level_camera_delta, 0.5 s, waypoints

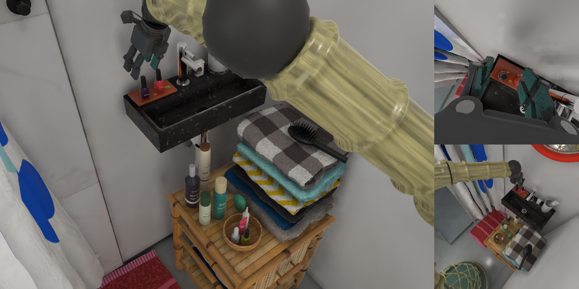R -183 559 861, -33 90 28, 65 0 76, 58. Camera 1594, 3 71 71, 100 -4 0

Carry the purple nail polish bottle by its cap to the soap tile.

R547448438500500500554
